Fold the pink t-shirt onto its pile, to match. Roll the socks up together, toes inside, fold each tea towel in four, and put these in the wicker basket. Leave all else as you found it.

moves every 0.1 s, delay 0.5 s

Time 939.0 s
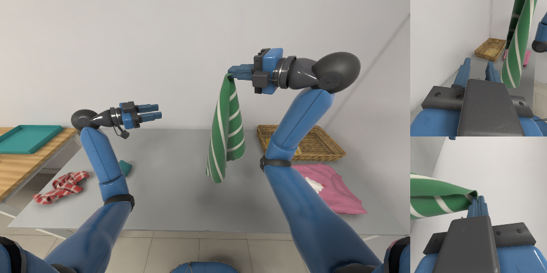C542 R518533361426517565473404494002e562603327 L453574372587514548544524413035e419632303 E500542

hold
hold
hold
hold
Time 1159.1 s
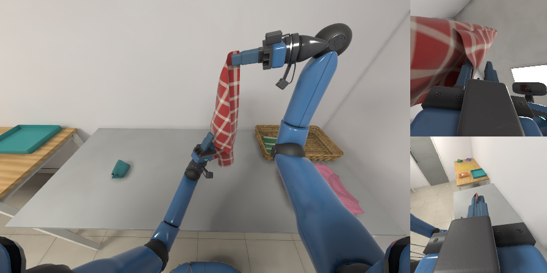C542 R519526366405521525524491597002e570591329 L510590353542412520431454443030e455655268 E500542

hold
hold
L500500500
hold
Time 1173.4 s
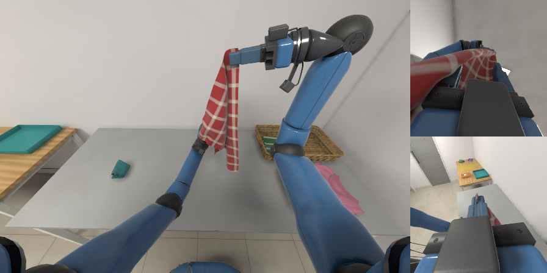C542 R515522352405521525524491597002e569590330 L513582372538408490408461499066e465634302 E500542

hold
hold
hold
hold
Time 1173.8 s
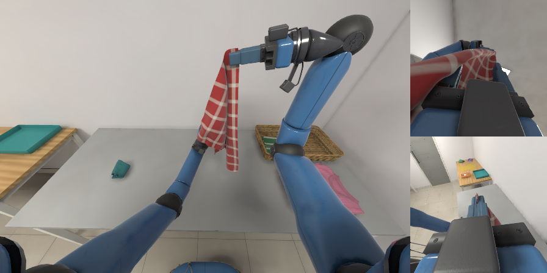C542 R515522352405521525524491597002e569590330 L513582372538408490408461499066e465634302 E500542

hold
hold
hold
hold
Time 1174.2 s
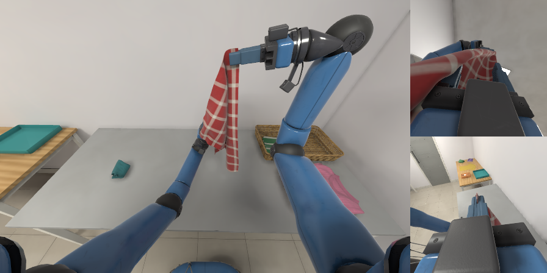C542 R515522352405521525524491597002e569590330 L513582372538408490408461499066e465634302 E500542

hold
hold
hold
hold
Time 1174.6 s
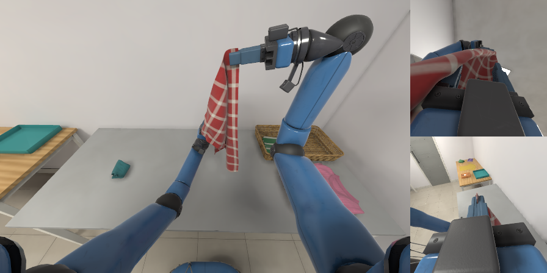C542 R515522352405521525524491597002e569590330 L513582372538408490408461499066e465634302 E500542

hold
hold
hold
hold
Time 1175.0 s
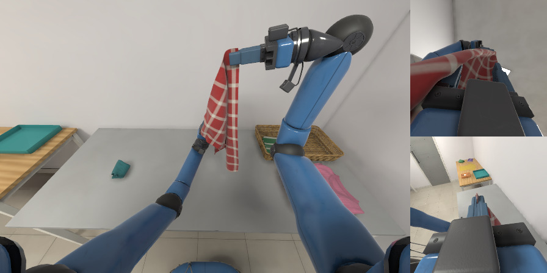C542 R515522352405521525524491597002e569590330 L513582372538408490408461499066e465634302 E500542

hold
hold
hold
hold
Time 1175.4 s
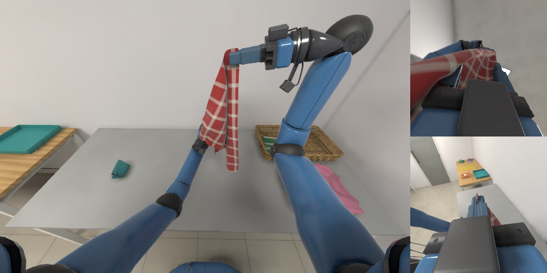C542 R515522352405521525524491597002e569590330 L513582372538408490408461499066e465634302 E500542

hold
hold
hold
hold
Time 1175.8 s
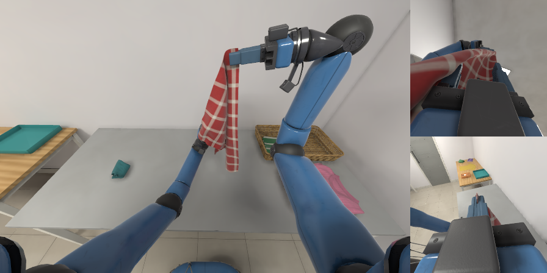C542 R515522352405521525524491597002e569590330 L513582372538408490408461499066e465634302 E500542

hold
hold
hold
hold
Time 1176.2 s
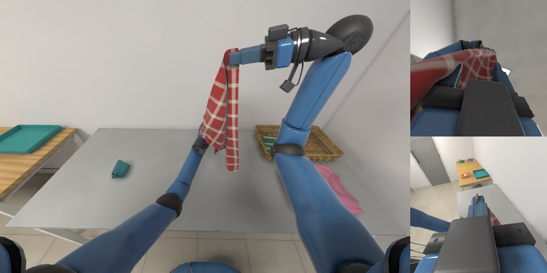C542 R515522352405521525524491597002e569590330 L513582372538408490408461499066e465634302 E500542

hold
hold
hold
hold
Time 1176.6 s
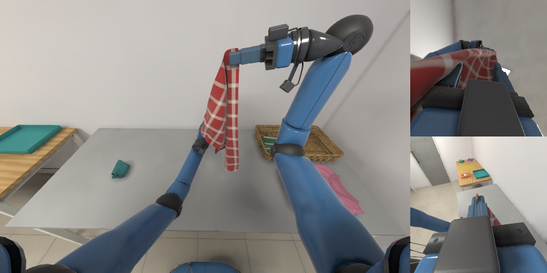C542 R515522352405521525524491597002e569590330 L513582372538408490408461499066e465634302 E500542

hold
hold
hold
hold
